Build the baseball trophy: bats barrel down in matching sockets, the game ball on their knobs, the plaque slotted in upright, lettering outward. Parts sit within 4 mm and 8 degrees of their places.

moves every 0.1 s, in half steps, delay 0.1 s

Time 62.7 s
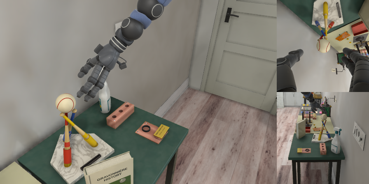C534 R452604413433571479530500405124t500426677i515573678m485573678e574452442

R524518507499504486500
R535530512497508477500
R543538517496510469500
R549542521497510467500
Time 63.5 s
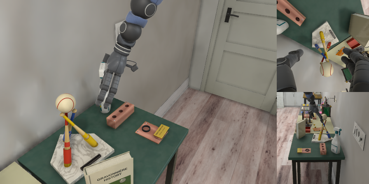C534 R469620420462591482515487402124t500426677i515573678m485573678e565448437

R552546522497510465500
R554548522497510465500
R554550522499510464500
R552550522499512464500
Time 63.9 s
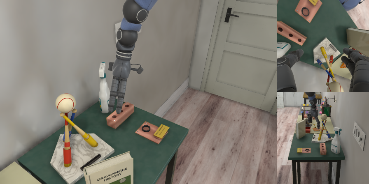C534 R481632425485597481503481402124t500426677i515573678m485573678e554451436

R551552521497512465500
R551552521497510465500
R552550522497510465500
R551548521497510467500
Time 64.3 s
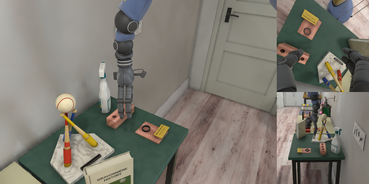C534 R493644430510597478490479403124t500426677i515573678m485573678e542459437

R549546521497510467500
R549546521497510465500
R548544522497510465500
R546542525497510465500
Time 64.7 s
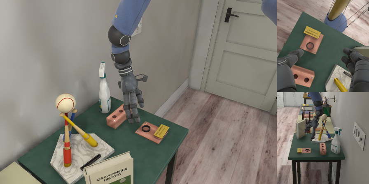C534 R504654435532591474477481405124t500426677i515573678m485573678e531472439

R546542523497512467500
R548544522497510467500
R549546519497510465500
R550552517497510467500
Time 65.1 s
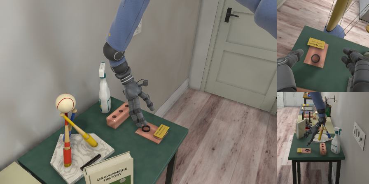C534 R514664440552579467464485408124t500426677i515573678m485573678e521489441

R550558512499508470500
R542550503499504481500
R530538494501502491500
R517518493
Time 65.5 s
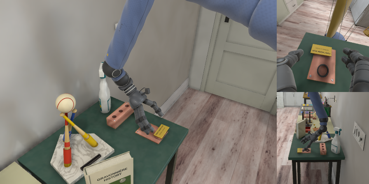C534 R523675442563568463457491410124t500426677i515573678m485573678e516510443

hold
hold
hold
hold
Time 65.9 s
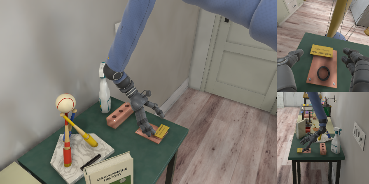C534 R525677441564568463457492410124t500426677i515573678m485573678e516513443

hold
R503498501
hold
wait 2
R510508494498498501500t500510500i500491500m500491500
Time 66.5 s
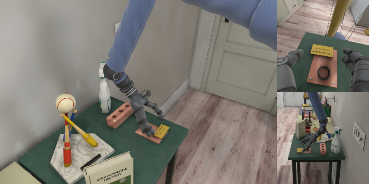C534 R525677442564568463457492410124t500426677i515573678m485573678e516513443

R516520487t500513500i500488500m500488500
R519526484498498501500i500488500m500488500
R516522485501498502500t500506500i500488500m500488500
R513514490t500503500i500488500m500488500
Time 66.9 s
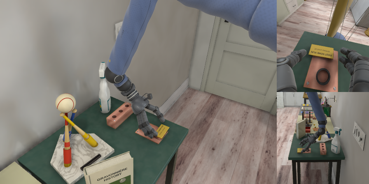C534 R527681440564567463458491410103t500437677i515563678m485563678e516516444

R510508494t500503500i500495500m500495500
Rt500506500i500495500m500495500
Rt500509500i500496500m500496500
Rt500499500i500497500m500497500
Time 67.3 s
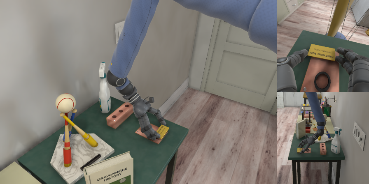C534 R529684438564568464458491410090t500441677i515554678m485553678e516518444

Rt500506500i500491500m500491500
Rt500515499i500486499m500483499
Rt500523498i500482498m500480498
Rt500521498i500488498m500481498
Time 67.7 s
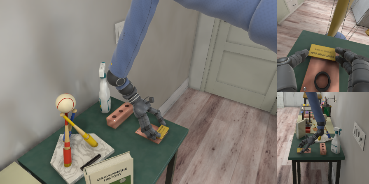C534 R528684438564568464458491410081t500444677i515545678m485551678e516518444

Ri500491499m500478498
Rt500512499i500500501m500481498
Rt500507499i500504501m500483499
Rt500504500i500507501m500485499
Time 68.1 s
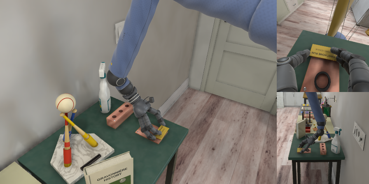C534 R528684438564568464458491410072t500448677i515532676m485554678e516518444

Rt500503500i500507501m500487499
Rt500502500i500506501m500489499
hold
R504494499t500502500i500503500m500491500
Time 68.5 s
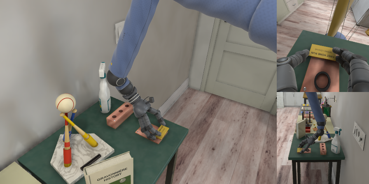C534 R528684438564568464458491410078t500445677i515540678m485552678e516518444

R501476497t500504500
R495458493501500502500t500506500i500500499m500490500
R477448481506502510500t500510499i500497499m500489499
R458450465511504517500t500512500i500495500m500487499
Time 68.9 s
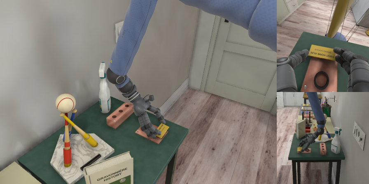C534 R528680438563569464458491410080t500444677i515542678m485551678e516513444

R440466451516504524500i500496500
R427484441520504529500t500510500i500499500
R419492437521506530500t500506500i500502500m500489499
R417492436521508530500t500505499i500503500m500490499
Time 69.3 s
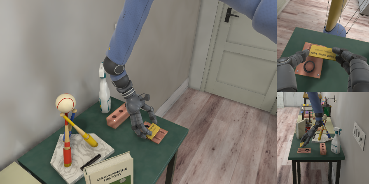C534 R515673428550582472457495410077t500445677i515538677m485552678e519497442

R417490436521508530500t500504500i500504501e508482499
R415488437521506532500t500504500m500491500e504486499
R416484434520506533500m500491499
R415482433520506533500t500507500i500499500m500490499
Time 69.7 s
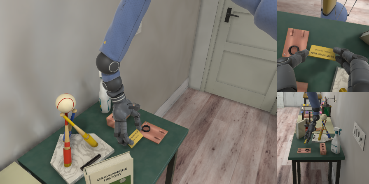C534 R495672415529594485454500411080t500444677i515542678m485551678e522491442

R418480434521506532500t500510500i500497499m500488499
R418480434521506530500
R420478433521506530500
R424480433521504530500t500508500
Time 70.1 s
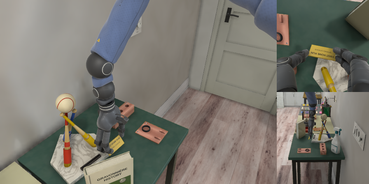C534 R475669401506600499449502414079t500445677i515540677m485551678e521494442

R430490442520504529500t500507499i500501500m500489499
R438504453517504526500t500506499m500490499
R457520474511502517500t500505500i500502501
R476530493506502509500m500491499
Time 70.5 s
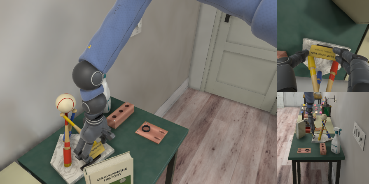C534 R458667389485598514446504416079t500444676i515540677m485551678e518509444

R491520499t500504500i500502500
Rt500506500
R504496499t500509500i500499500m500489499
Rt500510500i500497500
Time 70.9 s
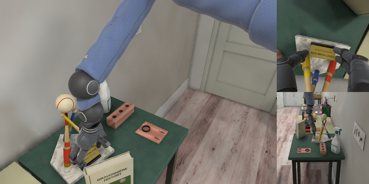C534 R454672388482597516445504417080t500444677i515542678m485551678e517518445

R504498499t500511500i500496500m500488499
R506502500502500499500t500510500i500498500
R506508500t500508500m500488499
R503508501t500505500i500502500m500490499
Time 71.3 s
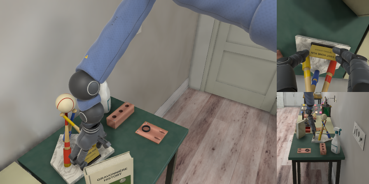C534 R455672388482597517445504417078t500445677i515539678m485552678e517519445

R499504503t500504500i500503500
R495502504t500503500m500491500
R495502504t500504499
Rt500507499i500499500m500489499
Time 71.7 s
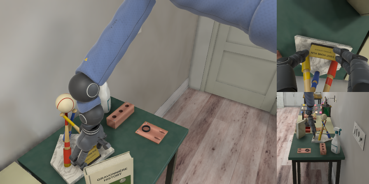C534 R454674389483597517445505417080t500444677i515541678m485551678e517520445

R504500499t500511500i500497500m500487499
Rt500511500
Rt500509500i500498500m500488499
Rt500507500i500501500m500489499
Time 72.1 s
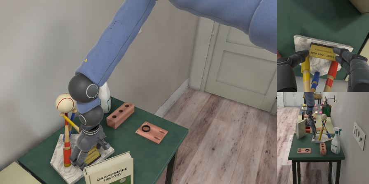C534 R454675389483597517445505417078t500445677i515540678m485551678e516521445

Rt500505500i500502500m500490499
Rt500504500i500504500m500491499
R506496498t500503500m500492499
R507494495t500505500i500502500m500491499
R509496494t500508500i500498500m500489499
R510496494t500511500i500496500m500487499
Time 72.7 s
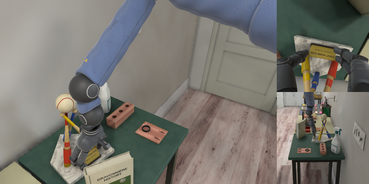C534 R455675389483597517445505417080t500444677i515543678m485551678e516521445

R510498492t500512500i500495500
R510500492t500511500i500497500
R510504492t500508500i500500499m500488499
R510504494t500506500i500502500m500489499
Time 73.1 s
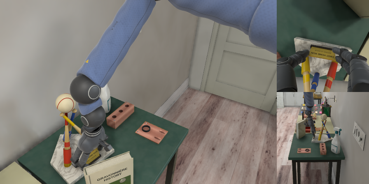C534 R456675388482597517445505417077t500445677i515539678m485552678e516522445

Rt500504499i500504500m500490499
Rt500504500m500491500
Rt500504500
Rt500506500i500500501m500490499
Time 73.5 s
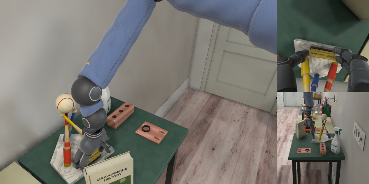C534 R457676387482597517445505417080t500444677i515541678m485551678e516523445

Ri500499500m500492499
Rt500502500i500499500m500497500
Rt500499500i500501499m500501500
Rt500498500i500503500m500502500
Rt500496500i500505500m500503500
Rt500495500i500505500m500504500
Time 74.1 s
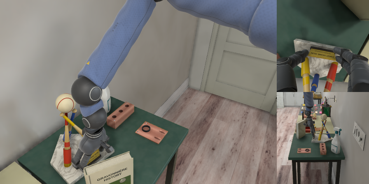C534 R457676387482597517445505417082t500443677i515542677m485553678e516522445

Rt500488500i500520500m500512500
Rt500488500i500522500m500513500
Rt500493500i500519500
hold
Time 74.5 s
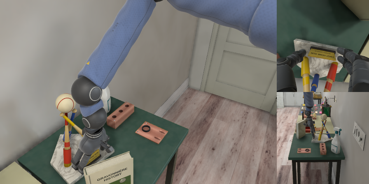C534 R457676387482597517445505417105t500433677i515558678m485563679e516522445

hold
hold
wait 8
R503494497
R507480495
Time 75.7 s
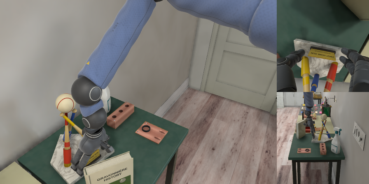C534 R457676387482597517445505417114t500431677i515567678m485567678e516522445

R510462494
R513438490
R518418486
R520410486
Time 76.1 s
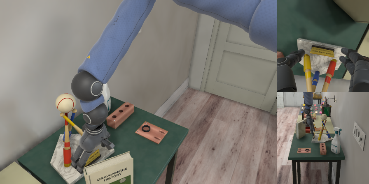C534 R459668386482597517445504417114t500431677i515567678m485567678e517516445

R520416486
R515432490
R510452492
R505474496
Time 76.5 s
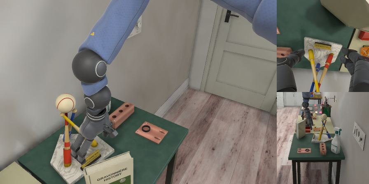C534 R462651383482597517445504417114t500431677i515567678m485567678e520501443

hold
hold
hold
hold
